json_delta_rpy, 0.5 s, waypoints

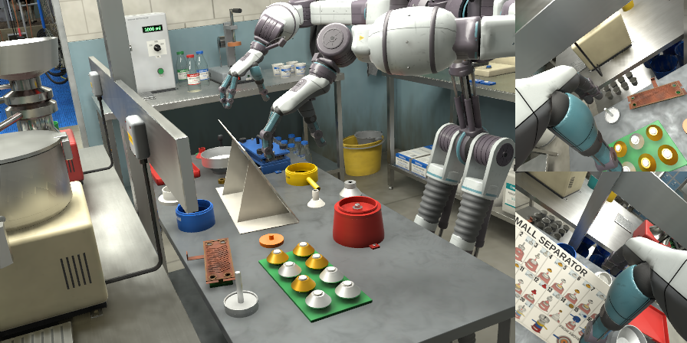R 617 -315 345, 0 0 -100, 100 0 0, 119, tips 21 -14 152, 30 130 154, 6 130 155. L 736 274 346, 0 0 -100, -100 1 0, 117, tips 22 12 152, 33 -124 155, 9 -127 154. Base. Camera 1266 1348 716, -35 -88 -34, -91 40 -9

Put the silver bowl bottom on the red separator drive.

{"right": {"position": {"x": 0.6, "y": 0.1, "z": -0.5}, "index": {"index_x": 0.0, "index_y": -0.1, "index_z": 0.0}, "middle": {"middle_x": 0.0, "middle_y": -0.1, "middle_z": 0.0}}, "left": {"position": {"x": 76.5, "y": 24.8, "z": -63.0}, "rotation": {"roll": 0.2, "pitch": 0.0, "yaw": -5.4}, "grip": 0.70, "thumb": {"thumb_x": 0.0, "thumb_y": -13.8, "thumb_z": 1.3}, "index": {"index_x": 0.0, "index_y": 21.1, "index_z": -0.1}, "middle": {"middle_x": -0.1, "middle_y": 20.9, "middle_z": 0.0}}, "base": {"forward": -0.1, "left": -0.1, "turn_left": 0.0}}
